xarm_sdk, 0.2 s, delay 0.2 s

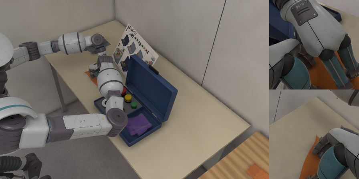R 712 189 21, 3 -1 -100, 4 100 -1, 64, tips 21 16 153, 30 100 155, 6 100 154. L 787 188 20, -3 0 -100, 5 100 0, 64, tips 21 -15 153, 30 -100 154, 5 -100 154. Base. Camera 63 -968 1263, 46 53 -72, 77 -64 2
right.set_servo_cartesian([711.7, 188.9, 21.1, -179.7, 1.6, 177.4])
right.set_gripper_position(456)
right.move_thumb(21.4, 16.0, 153.0)
right.move_index(29.8, 100.3, 154.7)
right.move_middle(6.1, 100.3, 154.5)
left.set_servo_cartesian([787.1, 188.4, 20.4, -179.7, -1.9, 177.4])
left.set_gripper_position(458)
left.move_thumb(21.0, -15.4, 153.1)
left.move_index(30.1, -100.2, 154.4)
left.move_middle(5.4, -99.6, 153.8)
base.move(0.0, 0.0, 0.0)

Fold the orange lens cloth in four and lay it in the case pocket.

right.set_servo_cartesian([712.5, 189.5, 15.9, -179.9, 1.7, 177.4])
right.set_gripper_position(458)
right.move_thumb(21.4, 15.8, 153.0)
right.move_index(29.8, 100.4, 154.7)
right.move_middle(6.2, 100.3, 154.4)
left.set_servo_cartesian([787.0, 188.5, 14.2, -179.9, -2.1, 177.4])
left.set_gripper_position(459)
left.move_thumb(21.3, -15.5, 153.1)
left.move_index(30.0, -100.4, 154.4)
left.move_middle(6.4, -100.6, 154.8)
base.move(0.0, 0.2, 0.0)
